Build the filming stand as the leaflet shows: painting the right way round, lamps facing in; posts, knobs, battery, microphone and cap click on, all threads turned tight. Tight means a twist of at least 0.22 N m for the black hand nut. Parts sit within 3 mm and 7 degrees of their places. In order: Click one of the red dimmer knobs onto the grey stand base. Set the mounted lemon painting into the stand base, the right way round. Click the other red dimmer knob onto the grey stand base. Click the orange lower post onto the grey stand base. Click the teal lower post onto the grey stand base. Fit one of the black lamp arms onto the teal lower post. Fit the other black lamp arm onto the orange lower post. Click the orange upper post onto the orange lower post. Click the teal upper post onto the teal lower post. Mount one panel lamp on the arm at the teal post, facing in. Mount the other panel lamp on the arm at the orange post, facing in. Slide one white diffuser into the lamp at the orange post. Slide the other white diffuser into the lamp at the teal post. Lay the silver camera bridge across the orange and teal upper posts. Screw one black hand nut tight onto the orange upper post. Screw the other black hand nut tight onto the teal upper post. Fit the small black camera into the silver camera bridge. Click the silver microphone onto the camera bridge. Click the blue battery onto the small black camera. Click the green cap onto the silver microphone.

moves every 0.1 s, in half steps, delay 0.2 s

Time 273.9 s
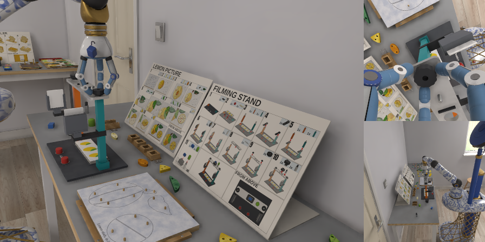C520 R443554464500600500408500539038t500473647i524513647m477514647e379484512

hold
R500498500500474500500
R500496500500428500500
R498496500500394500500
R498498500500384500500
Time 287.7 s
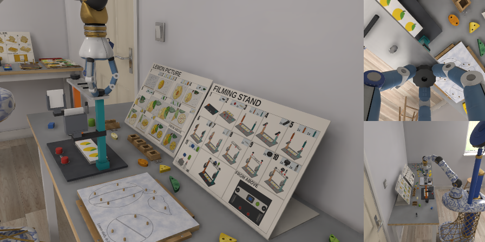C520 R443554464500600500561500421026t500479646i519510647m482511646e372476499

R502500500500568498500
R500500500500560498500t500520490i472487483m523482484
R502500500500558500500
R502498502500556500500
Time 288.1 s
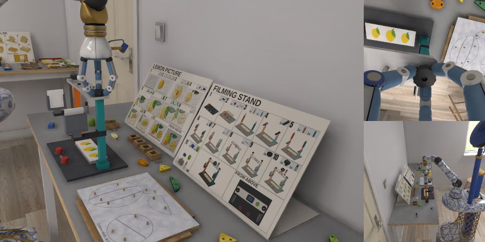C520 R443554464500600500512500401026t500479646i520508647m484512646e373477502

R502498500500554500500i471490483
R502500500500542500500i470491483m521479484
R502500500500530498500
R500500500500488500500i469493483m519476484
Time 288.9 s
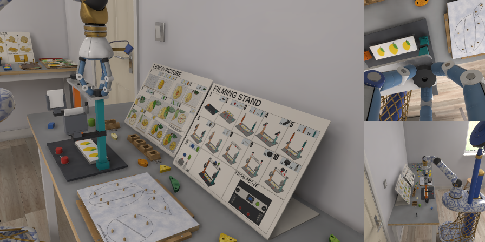C520 R443554464500600500481500402027t500479646i520508646m484513646e374478503

R500500500500504500500
R500500500500508500500
R500500500500510500500t501520490i468494482m519475483
R500500500500510500500
R500500500500510500500
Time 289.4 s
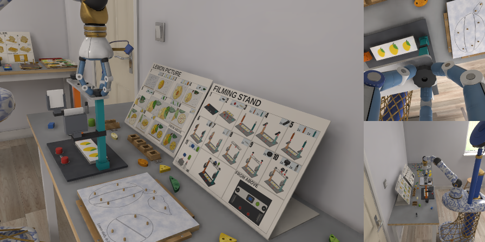C520 R443554464500600500478500402027t500478646i520508646m483513646e374478503

R500500500500498500500t501520490i468495483m519473483
hold
hold
Rt501520490i469496483m519472482
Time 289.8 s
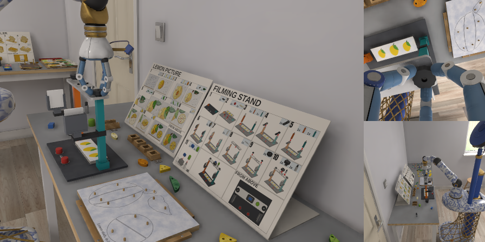C520 R443554464500600500478500402027t500478646i519508646m483513646e374478503

hold
Rt501516493i476493488m517479487
Rt500505498i491499497m506493497
R500500500500502500500t500499500i501500500m500501500
R500500500500500500500t500499500i501501500m499501500
R500500500t500499500i501502500m498500500
Rt500498500i501502500m497500500
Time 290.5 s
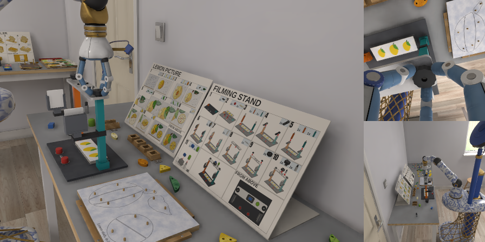C520 R443554464500600500479500402031t500476646i522508647m482515647e374478503

R500494502t500494500i504505500m493502500
R499472506500498500500t500487500i509508500m488504500
R494450519500494500500t500484500i513510500m485506500
R478440555500484500500i511508500m488505500
R462442591498476498500
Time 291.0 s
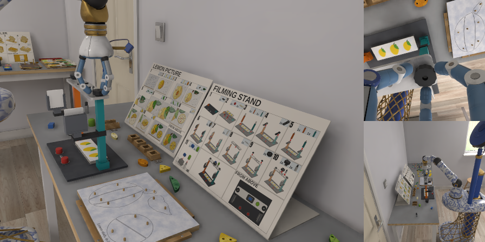C520 R443550465500600500480500402047t500467646i527514647m474517647e372476504

R444456615498474500500
R435476622500476502500i501501500
R429492622500478502500
R425500621500480502500
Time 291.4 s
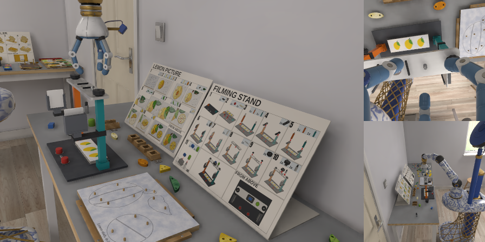C520 R433540484501600499496499400067t500458646i536520647m464521647e356463514

R423506623500480502500
R425512623500478502500
R431526622500476502500
R434544618502476504500
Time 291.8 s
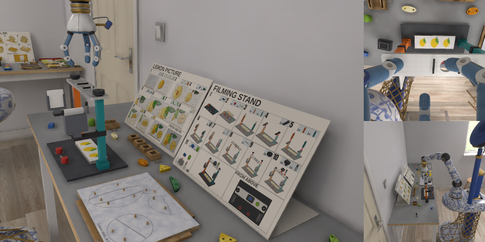C520 R417541509501600499512499401067t500458646i536520647m464521647e338454518

R442572599502478504500
R452598574502480502500
R458620543502484500500
R464632518502488500500
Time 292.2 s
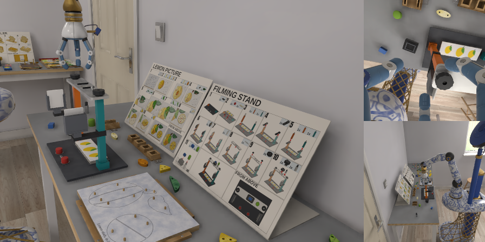C520 R404553531500600499529499404067t500458646i536520647m464521647e334454521

R468634501502492500500
R473628495
R481600492500498498500
R489570493
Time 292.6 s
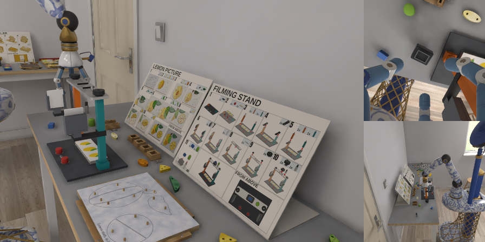C520 R396580536500600500536500407067t500458646i536521647m464521647e344460530

R496536496
hold
hold
hold
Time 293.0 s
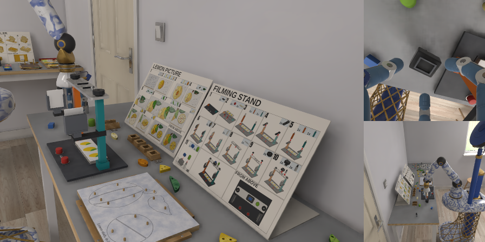C520 R394593535500600499537499407067t500458646i536521647m464521647e349464532

R498526496
R495554494
R496564496502498502500
R498558498
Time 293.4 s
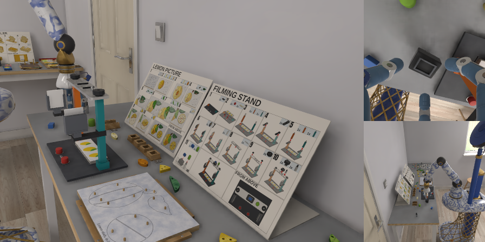C520 R394597534500600500537500407067t500458646i536521647m464521647e353466533

R498534498
hold
hold
hold
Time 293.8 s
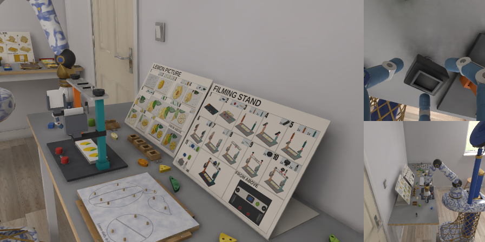C520 R394607534500600501538501407067t500458646i536521647m464521647e360471533

Rt500502500i497499500m502498500
Rt500505500i496498500m504497500
Ri496498500
Rt500504500i496497500m504497500
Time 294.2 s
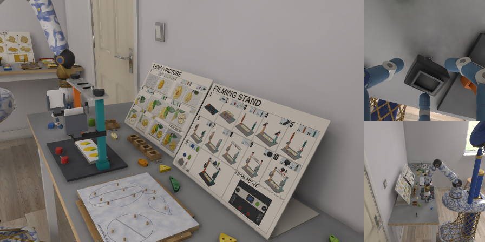C520 R393606534500600501538501407064t500460646i534520647m465520647e360471533

Rt500504500i496497500m504497500
Rt500504500i496497500m505497500
Rt500504500i495498500m505498500
Rt500504500i495498500m505498500
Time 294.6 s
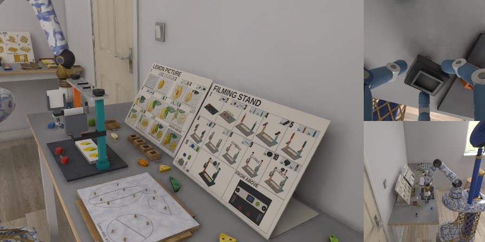C520 R393606534500600501538501407053t500465646i530517647m470517647e360471533

Rt500504500i495498500m505498500
Rt500504501i500500499m501500500
Rt500501500i497499499m502499499
Rt500507498i488493496m512493496
Rt500514494i478488491m521488491
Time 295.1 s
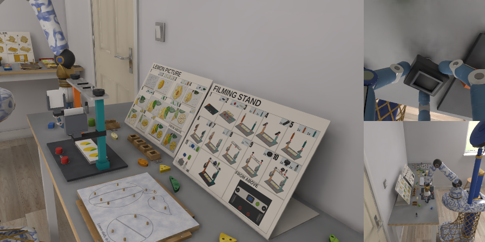C520 R393606534500600501538501407047t500469647i528516647m472516647e360471533

Rt500519492i473485487m526485487
R500496500m525487487
R502472500
R502442500i475487488
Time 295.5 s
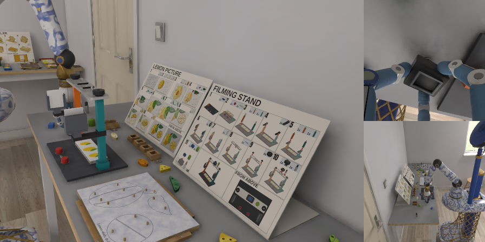C520 R393606534500600501538501407043t500471646i526514646m474514646e360471533

R500404498500496500500m525488488
R500378498500494500500
R502364496500494500500
R503358494498496500500
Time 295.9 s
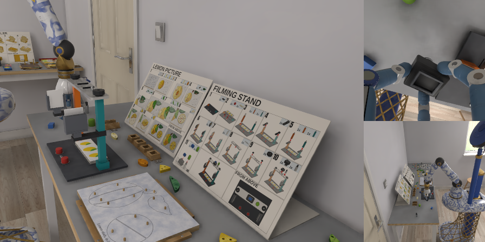C520 R393592534500600501539501408042t500471646i526514646m474514646e346461529

R505358489498494502500
R506360483498494502500
R513360472498494502500
R522370459498494502500
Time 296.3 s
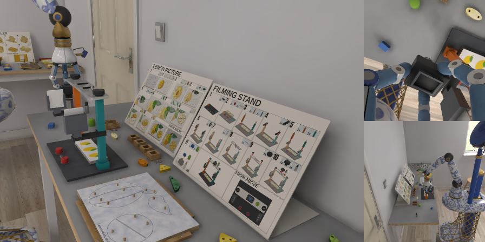C520 R394562532500600501543500410042t500471646i526514646m474514646e328451517

R541392437500492502500
R561422415500490500500
R577462397498492500500
R587496390496492500500
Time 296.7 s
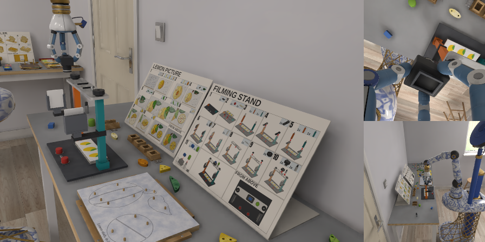C520 R400537521500600501548501412042t500471646i526514646m474514646e325450511

R585518390498492500500i474488488m525488488
R579528395498492498500
R558530421498494498500
R537530450
